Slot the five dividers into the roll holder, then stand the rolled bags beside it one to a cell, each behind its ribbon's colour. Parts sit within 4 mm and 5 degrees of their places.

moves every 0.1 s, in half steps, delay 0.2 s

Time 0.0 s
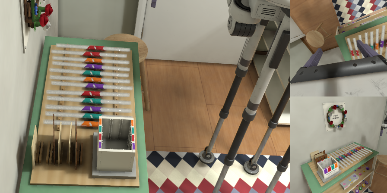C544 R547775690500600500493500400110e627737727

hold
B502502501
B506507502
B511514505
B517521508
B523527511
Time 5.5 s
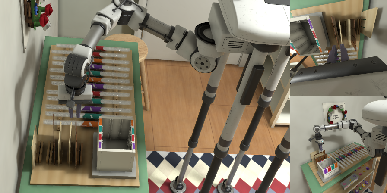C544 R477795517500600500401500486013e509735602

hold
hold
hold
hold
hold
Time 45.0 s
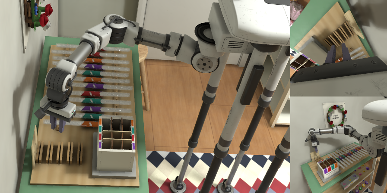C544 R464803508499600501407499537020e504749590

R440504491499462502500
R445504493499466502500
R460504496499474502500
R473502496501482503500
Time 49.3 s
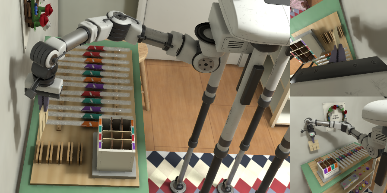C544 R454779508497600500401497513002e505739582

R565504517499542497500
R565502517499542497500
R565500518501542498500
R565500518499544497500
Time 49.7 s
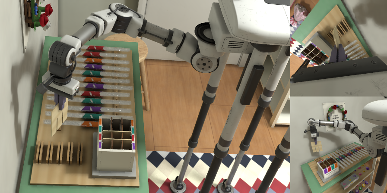C544 R467779511497600500409498541002e507737592

R565502517498544499500
R565502517498542499500
R567502517501542498500
R565502517501542498500
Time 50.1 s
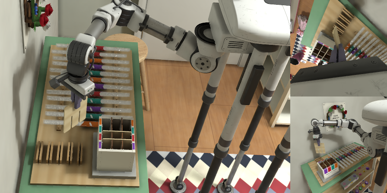C544 R478780515498600500423498564002e509735600

R565500517499542497500
R565500518499542497500
R566502519499544497500
R565502517500544500500
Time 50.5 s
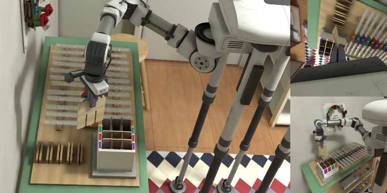C544 R492780518498600501444499583002e512731607

R565500517501542498500e516484526
R560500514499538497500e508502520
R551502514499534497500e500518518
R538502510500524500500e498516513
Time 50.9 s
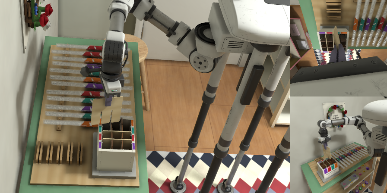C544 R506780522499600500475500597002e516727612

R525500508500516500500
R512500504
hold
hold
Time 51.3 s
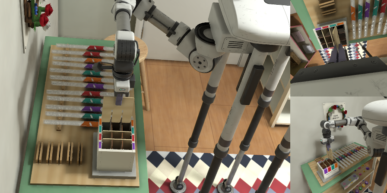C544 R515781525500600500493500600002e516730615

hold
hold
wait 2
R500504500
R500510500
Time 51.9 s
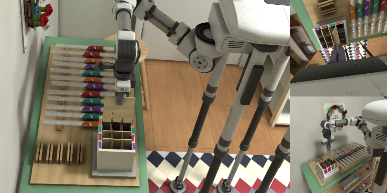C544 R515781525500600500494500600002e516729615

R500520500
R500528500
R502536501
R502546501
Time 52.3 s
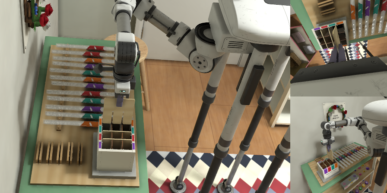C544 R515783525500600500493500600002e516730615

R500560500500502500500
R500576500
R500588500
R500592500
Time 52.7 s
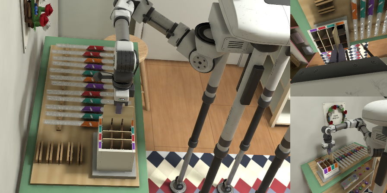C544 R515794525500600500494500600002e515734616

R500582500
R502566501
R500542500
R500522500500500500515
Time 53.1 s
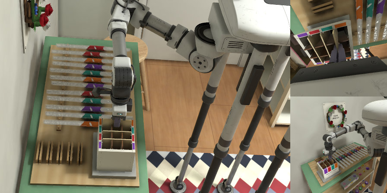C544 R515811525500600500494500600002e512741615

hold
R500502500
hold
hold
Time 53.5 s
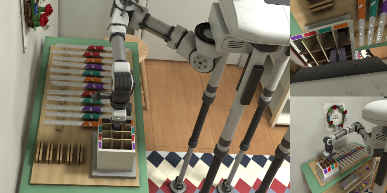C544 R515815525500600500494500600012e512744615

hold
hold
hold
R500486500e501500503
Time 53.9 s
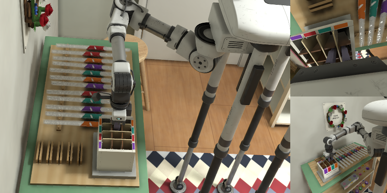C544 R515815525500600500494500600017e511744615

R499470502
R496450505
R489438513
R475444532
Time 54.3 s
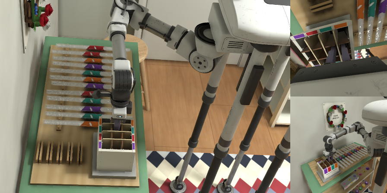C544 R515811525500600500494500600017e512743615

R461460552
R447482572
R437500583500500500513
R435518586
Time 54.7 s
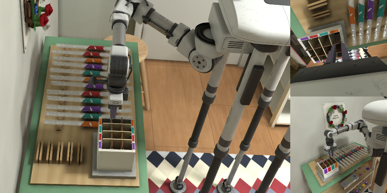C544 R510801532500600500494500600017e516739621

R439532584
R442550576e529540550
R444562573
R448570570
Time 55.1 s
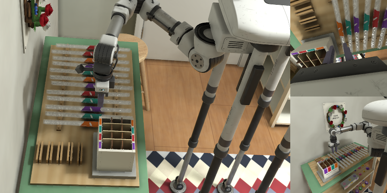C544 R498804547500600500494501600029e524742634

R449572568
R453570564
R458562558
R468546542
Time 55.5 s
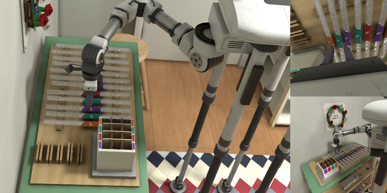C544 R486819562501600499494501600030e528751642

R480530528
R489514513
hold
hold
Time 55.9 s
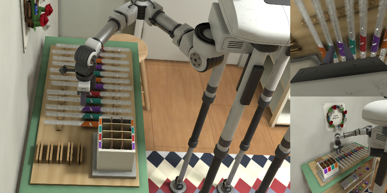C544 R481827570500600499494501600030e531756645

hold
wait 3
Re499484497
Re497456492
Re497432487
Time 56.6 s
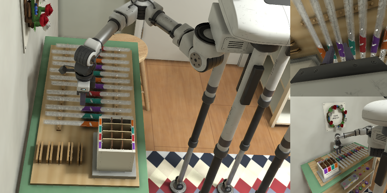C544 R480828570500600500494500600030e531756645

R500498500e496424480
Re496424476
Re496426471
Re497430470
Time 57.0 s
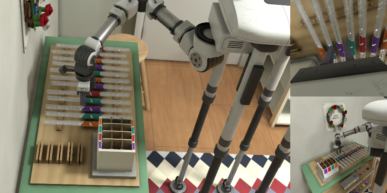C544 R480828570500600500494500600030e530745642

hold
Re499480488
hold
hold
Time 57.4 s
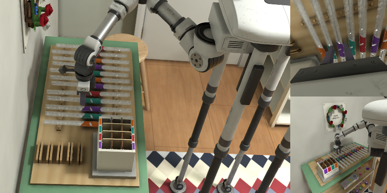C544 R480828570500600500494500600030e529732637

hold
R497516501
R497536501500498500500
R497558501
R498566499
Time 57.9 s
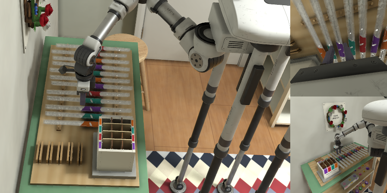C544 R480829570500600500494500600030e529732637

R500556500
R500536500
R499516502
hold
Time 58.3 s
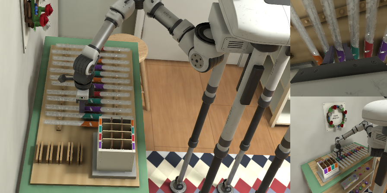C544 R480840570501600500494501600030e526739636

hold
R500498500500500500486
hold
hold
hold
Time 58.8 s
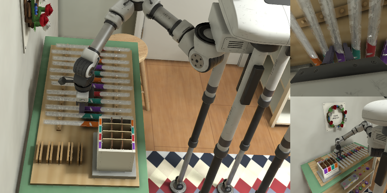C544 R480843571500600500494500600030e525740636

hold
hold
hold
hold
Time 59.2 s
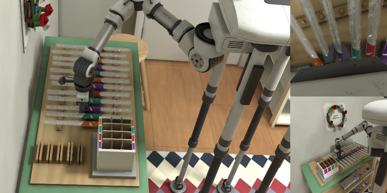C544 R480842571500600500494500600019e525740636

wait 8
R500488500
R501474498
R502452496496498503500
R504436495493494505500
R508426488488488510500e539474530
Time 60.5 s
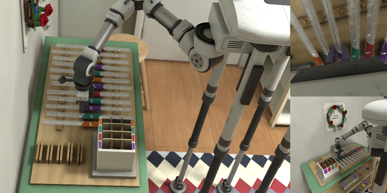C544 R480840570500600500494500600017e526738636

R511428483484484514500e548500548
R513432478478480518500e555512556
R514434476474478521500e558508553
R516434472473476523500e558504546
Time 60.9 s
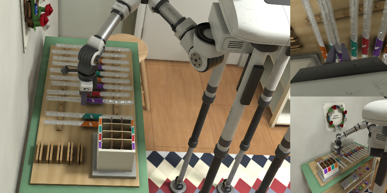C544 R481827568494600492486507599017e533734642

R517436470474474525500
R516436472472474524500
R516436472473476523500
R518434473473476523500
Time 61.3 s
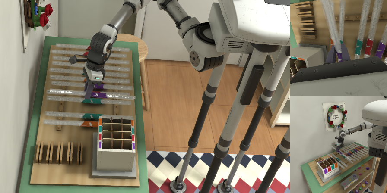C544 R484813563482595473468520593017e545735651

R519434471473476523500
R518434473473476523500
R518434473473476523500
R520432472473476523500
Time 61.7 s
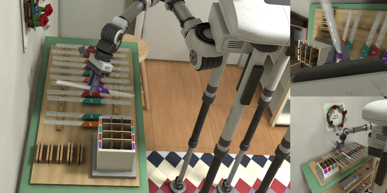C544 R488800558473584453449530581017e555741659

R522432473473476523500
R522432473473474523500
R520432474473474523500
R520432474473476523500
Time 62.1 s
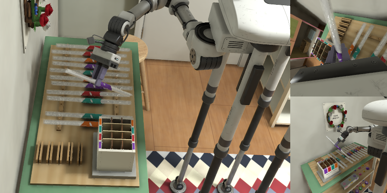C544 R492786552471569434432533565017e563752664

R522432473473476523500
R524432474473476523500
R524430474473474523500
R523430476473476523500
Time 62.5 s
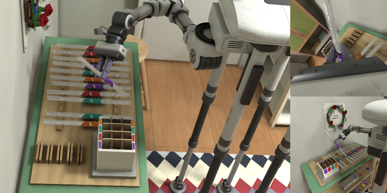C544 R496773547474551418417531547017e565766665

R525432472473476523500
R524442460475476523500
R521454444476476522500
R516470419477478520500
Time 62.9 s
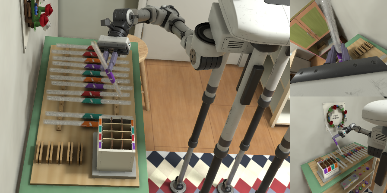C544 R501759542482532407407524527017e561779662

R513482397477478520500
R513492384477480520500
R511496378478480518500
R510500385481484515500
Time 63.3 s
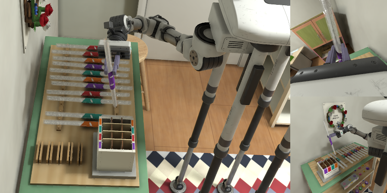C544 R505752527494515401401512508017e548788653

R508502397488488512500
R506502425492494507500
R503502453496496505500
R502502479
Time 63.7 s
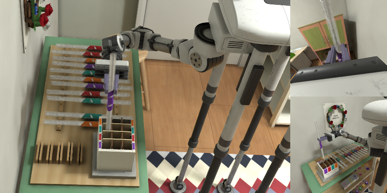C544 R507751505505502400400502495017e532794638

hold
R500500500
hold
hold
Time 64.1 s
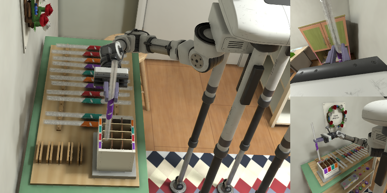C544 R507751498507500400400500493017e528793633

hold
R500508500
R500522500
R500550500
R500578500
R500600500
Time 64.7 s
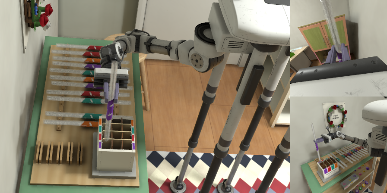C544 R507753498506500400400500494017e529795633

R500608500
R500606500
R500596500500500500500
R500572500
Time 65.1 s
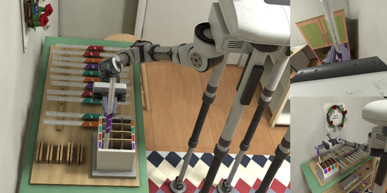C544 R507771498506499400400500494017e537809632

R500548500
R500526500
R500514500
hold
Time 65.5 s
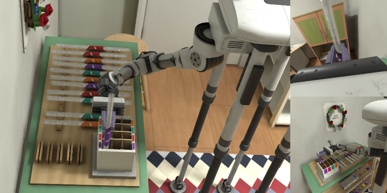C544 R507786498506499400400500494017e546820630

hold
hold
R500506500502500501509
hold
hold
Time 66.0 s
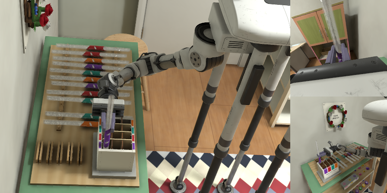C544 R507787498506499400400500494017e547820630

R498502499
hold
hold
hold
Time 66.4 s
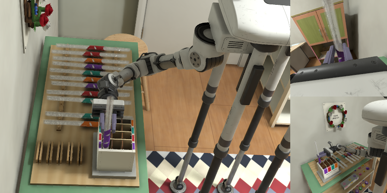C544 R507788498506500400400499494026e547821630

hold
R500500509
R498500521
R497500543
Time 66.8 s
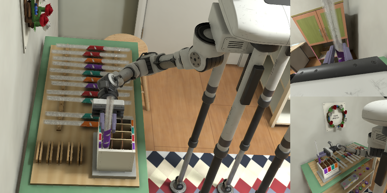C544 R507788498506500400400499494026e547820630

R497500561
R493502577502502496500
R492504585504504495500
R487508585509508491500
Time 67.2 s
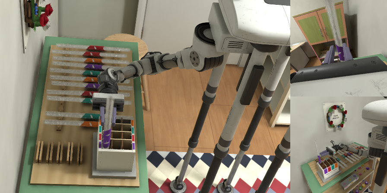C544 R507788508506500400400499494026e552822633

R484510583513514486500
R479516579520518483500
R477518578523522480500
R475520577525522477500
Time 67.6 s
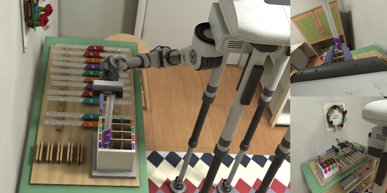C544 R504790525498506400400507502026e563819642

R475520579525524477500
R476520580525524477500
R477520578524524478500
R476520580524524478500
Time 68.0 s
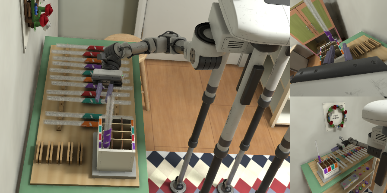C544 R499794540485524404404520520026e570807654

R476522580525524477500
R478522581525524477500e523430529
R478520581525524477500
R478520581524524478500
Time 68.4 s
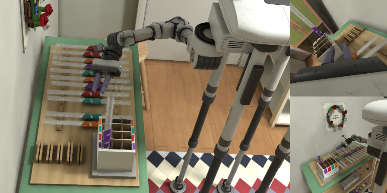C544 R494798556475543413413530540026e577792663

R478522581524524478505
R480524582524524478500
R482526582525524477500
R482530582525524477500
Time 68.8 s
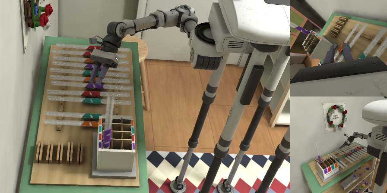C544 R490802572470561426426534558026e581778667

R482534582525524477500
R480534582525524477500
R482534582525522477500
R484534581524522478500
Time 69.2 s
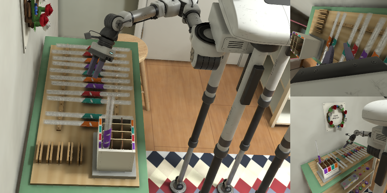C544 R486809588470577443443533575031e581765669

R484536583524524478500
R484534583527524477500
R484534583527524477500
R484534581525524477500
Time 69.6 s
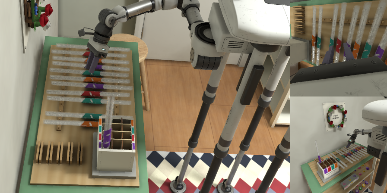C544 R483816605475589461461528588031e578754668

R486534582525524477500
R486532582525524477500
R486530582526524479500
R488528574523522480500
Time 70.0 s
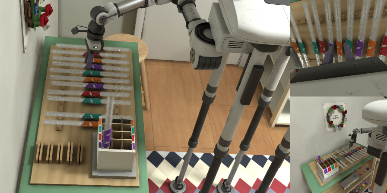C544 R480822619484596478478518596031e571747666

R490524562520518483500
R493516546513512486500
R495510529511508492500
R497504514
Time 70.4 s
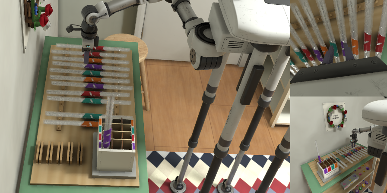C544 R477828635497600496495504600031e563743663

hold
R501500503
hold
R500500500
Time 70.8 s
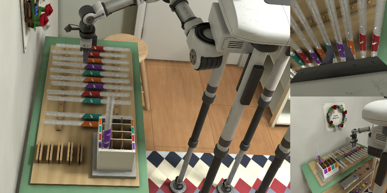C544 R477829638500600500498500600031e560743662

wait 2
R500516500
R499534502
R497556501
R497564501
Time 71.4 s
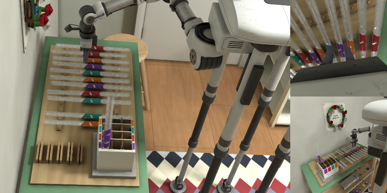C544 R477829638500600500498500600031e560743662

R500554500
R500534500
R500514500500500500500
hold
